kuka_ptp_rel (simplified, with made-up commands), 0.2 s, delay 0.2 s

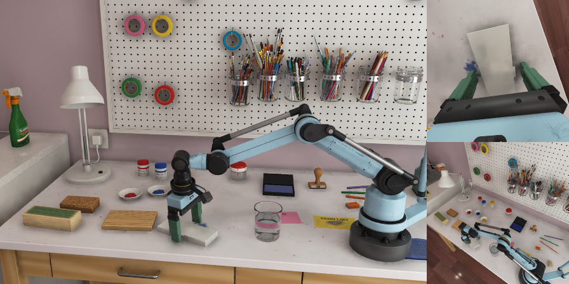R joints -48 60 113 -5 93 27, 374 386 823, 4 -10 -99, -36 93 -10, 94. Camera -556 1013 1455, 75 -58 -31, -61 -79 0

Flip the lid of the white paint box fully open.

GRIP(70.0)
